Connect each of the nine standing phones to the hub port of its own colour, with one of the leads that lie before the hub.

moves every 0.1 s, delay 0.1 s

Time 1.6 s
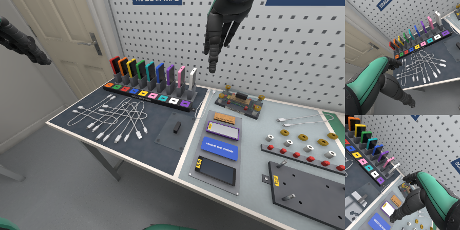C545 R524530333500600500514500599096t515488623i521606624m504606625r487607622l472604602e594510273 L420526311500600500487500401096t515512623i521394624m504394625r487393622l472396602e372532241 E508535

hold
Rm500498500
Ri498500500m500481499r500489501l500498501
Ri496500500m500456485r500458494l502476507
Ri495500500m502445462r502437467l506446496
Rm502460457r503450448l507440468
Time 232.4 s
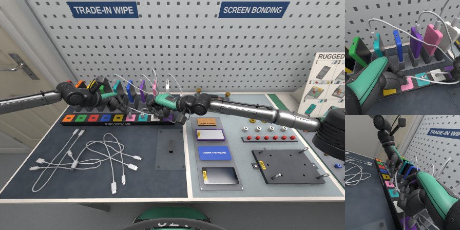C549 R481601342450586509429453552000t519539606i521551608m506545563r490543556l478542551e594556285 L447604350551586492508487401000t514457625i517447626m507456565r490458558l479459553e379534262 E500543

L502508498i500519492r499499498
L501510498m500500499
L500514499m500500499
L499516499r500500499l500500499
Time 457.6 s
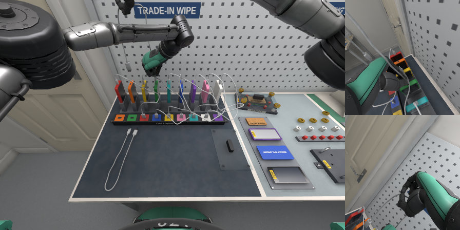C549 R467515361468582547454443568000t518538607i519551608m507545563r490543556l478542551e570518298 L482572375501595531600502492000t515460626i516447626m507456567r490458559l479460554e446518300 E500543

R500500500500505500500 L500506500
R500500500500505500500 L500504500
L500503500
L500503500
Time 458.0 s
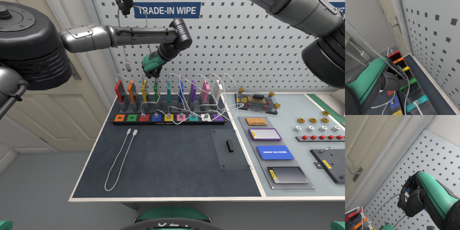C549 R467515362472582549459443571000t518538607i519551608m507545563r490543556l478542551e569517298 L482574375502595531599501490000t515460626i516447626m507456567r490458559l479460554e444519301 E500543

L500503500
L500503500
hold
L500502499
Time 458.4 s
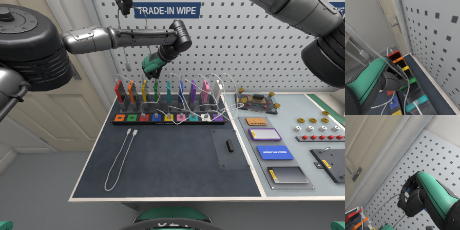C549 R467515362472582549459443571000t518538607i519551608m507545563r490543556l478542551e568517298 L482575375502595531600501490000t515460626i516447626m507456567r490458559l479460554e444519301 E500543

Lt501489497i502511497
Lt501488496i502512496m500500499r500500499
Lt501487496i502513496m500499498r500499498l500499499
Lt501486495i502514495m500500497l500499498
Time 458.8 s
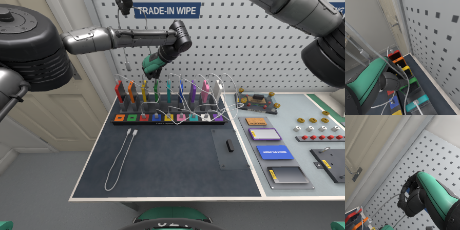C549 R467515362472582549459443571000t518538607i519551608m507545563r490543556l478542551e569517298 L482575375502595531599501490000t515460625i516447626m507456567r490458559l479460553e444519301 E500543

Lt501484495i503515495m500500497r500499498
Li503515494m500500498r500499498
Lm500499499
L500500500
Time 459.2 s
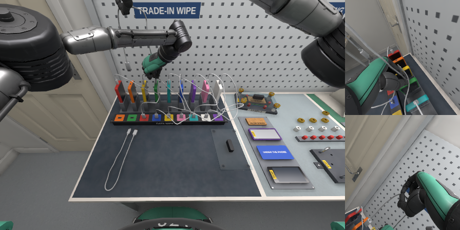C549 R467515362472582549459443571000t518538607i519551608m507545563r490543556l478542551e568517298 L482575375502595531599501490000t517459626i519447626m507456563r490457556l478459552e444519301 E500543

L500497500l500500499e501495499
L500497500500499500500
L499498499500498500500t499489496i500513495
Lt499492497i499510496m500500501r500500501l500500501
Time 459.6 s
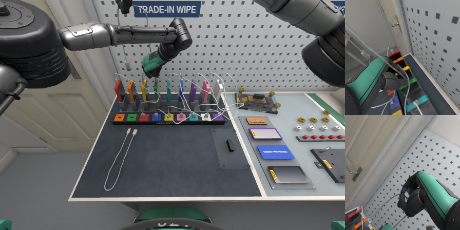C549 R467514361472582549459443571000t518538607i519551608m507545563r490543556l478542551e568517298 L482574375502595531600501491000t517459625i519446626m507455563r490457556l478459551e444518300 E500543

Lm500501502r500501502l501500502
L500501500i501510497m500501503
L500502500r500501502l501501502
L500503500
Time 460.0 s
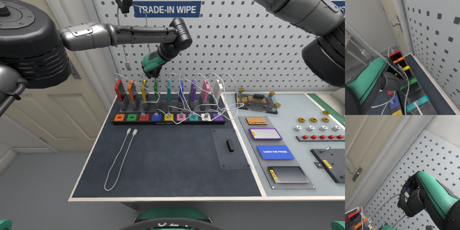C549 R467514361472582549459443571000t518538607i519551608m507545563r490543556l478542551e568516298 L482574375502595531600501492000t515460625i516446626m507456566r490458558l479459552e444518300 E500543

Lm500500501
L500503500
L500503500t500489497i501510497
Lt501488496i502511496m500500499r500500499
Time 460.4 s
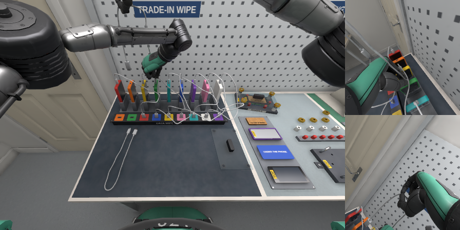C549 R467514361472582549459443571000t518538607i519551608m507545563r490543556l478542551e568517298 L482575375502595531600501492000t515460625i517447626m507456567r490458559l479460554e444518301 E500543

Lt501486496i502512496m500500498r500499498l500499499
Lt501485495i502513495m500500497l500499498
Lt501483495i502514495m500499498r500499498
L500502500m500499498
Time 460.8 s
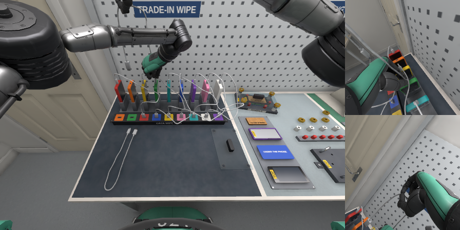C549 R467514361472582549459443571000t518538607i519551608m507545563r490543556l478542551e568517298 L482575375502595531600501492000t515460625i516447626m507456564r490457557l478459552e444518301 E500543

Lt501484495i503516494
hold
Lt500482493i501518493
L499504500t500480493i501520492l500499499
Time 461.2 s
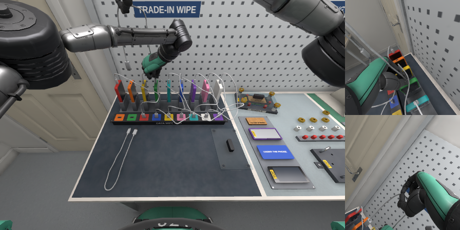C549 R467514361472582549459443571000t518538607i519551608m507545563r490543556l478542551e568517298 L482575375502595531600501492000t517460626i520447626m507455563r490457557l478459552e444518301 E500543

L499507501
L499508501t498479492
L499510500
L499512501
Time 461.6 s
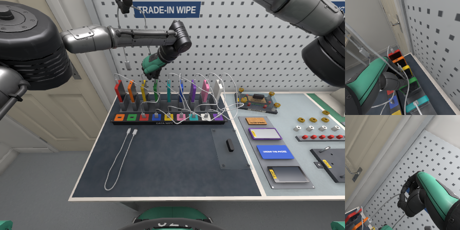C549 R467514361472582549459443571000t518538607i519551608m507545563r490543556l478542551e568517299 L481575375502595532600501492000t515460626i516448626m507455563r490457556l478458551e444519301 E500543

L499513501r499500499
L499513502
L499514501
L499515501t501481493i503518493
